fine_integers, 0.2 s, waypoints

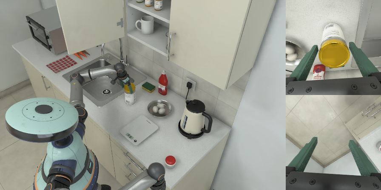R 484 -232 1152, 0 0 -100, 0 100 0, 80. L 304 622 1050, 15 19 -97, -72 70 2, 79. Camera 445 -757 2262, -2 74 -68, 100 2 -1
48419,-23205,115196,1,31416,6,8000,30392,62180,105023,-11330,26930,1703,7895

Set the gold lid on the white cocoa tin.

48420,-23208,115198,2,31417,6,8000,30667,62455,105096,-11596,27602,1269,7500
